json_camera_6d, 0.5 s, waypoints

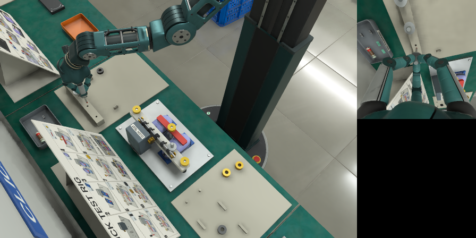R -336 -99 1111, -3 50 86, 100 9 -1, 6, tips 0 -13 152, 9 5 152, -9 5 152. Base. Camera 1051, 3 -50 -86
{"arm": {"position": [-0.336, -0.099, 1.111], "rotation": [0.079, -0.860, 0.505, 0.996, 0.085, -0.011], "gripper": 0.006, "thumb": [0.000, -0.013, 0.152], "index": [0.009, 0.005, 0.152], "middle": [-0.009, 0.005, 0.152]}, "base": [0.000, 0.000, 0.000]}

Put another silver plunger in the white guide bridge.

{"arm": {"position": [-0.217, -0.066, 1.035], "rotation": [0.268, -0.815, 0.513, 0.961, 0.266, -0.079], "gripper": 0.000, "thumb": [0.000, -0.001, 0.146], "index": [-0.006, -0.004, 0.142], "middle": [0.007, -0.004, 0.142]}, "base": [0.000, 0.000, 0.000]}
